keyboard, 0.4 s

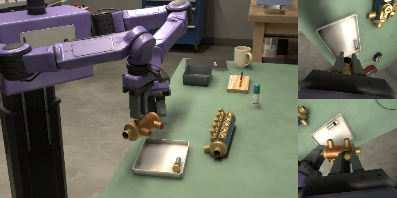R -36 530 1218, -3 100 2, -51 0 -86, 26. L 24 598 1304, 14 89 -43, 73 -38 -57, 24. Camera 1519, 0 37 93, 100 1 0

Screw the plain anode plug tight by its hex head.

R> f1 w1 x26 L> x24
